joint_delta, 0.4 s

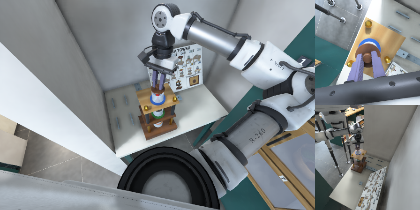R joints 54 104 -72 117 123 -100 -90, 595 67 1094, -19 7 -98, 35 94 0, 19. Torso joints 666. Base. Head 9 54. Camera 242 12 1448, 58 10 -81, 16 -99 0

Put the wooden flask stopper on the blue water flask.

R498495494504493504502495 B500500500
